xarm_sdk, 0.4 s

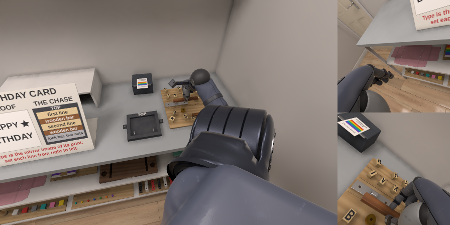R 307 -623 103, 0 -1 -100, 63 -78 1, 3, tips 15 35 124, 16 61 125, 7 45 62, -10 43 56, -22 42 51. L 611 228 99, 0 0 -100, -100 0 0, 96, tips 15 12 123, 21 -106 124, 4 -106 125, -13 -107 122, -28 -104 102. Base. Head -60 48. Camera 89 -68 654, 33 -58 -75, -87 -50 0
right.set_servo_cartesian([307.0, -622.7, 103.0, 179.6, 0.0, 38.8])
right.set_gripper_position(28)
right.move_thumb(15.2, 34.7, 123.9)
right.move_index(15.6, 60.8, 125.0)
right.move_middle(6.6, 45.0, 62.3)
right.move_ring(-10.0, 42.9, 56.0)
right.move_little(-21.9, 42.0, 50.6)
left.set_servo_cartesian([611.0, 227.6, 99.3, 180.0, 0.1, -89.9])
left.set_gripper_position(850)
left.move_thumb(15.1, 12.0, 123.1)
left.move_index(21.1, -105.6, 124.2)
left.move_middle(4.0, -106.2, 125.3)
left.move_ring(-12.6, -106.9, 121.5)
left.move_little(-28.2, -104.4, 102.2)
base.move(0.0, 0.0, 0.0)
head.move(-60.3, 48.3)

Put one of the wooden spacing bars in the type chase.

right.set_servo_cartesian([371.0, -551.9, 110.5, 179.9, 0.0, 39.7])
right.set_gripper_position(0)
right.move_thumb(16.0, 44.6, 120.8)
right.move_index(17.3, 50.4, 121.9)
right.move_middle(6.5, 45.1, 62.2)
right.move_ring(-10.3, 42.4, 56.2)
right.move_little(-21.6, 42.0, 50.4)
left.set_servo_cartesian([610.9, 227.5, 99.3, 180.0, 0.0, -90.0])
head.move(-60.2, 48.3)
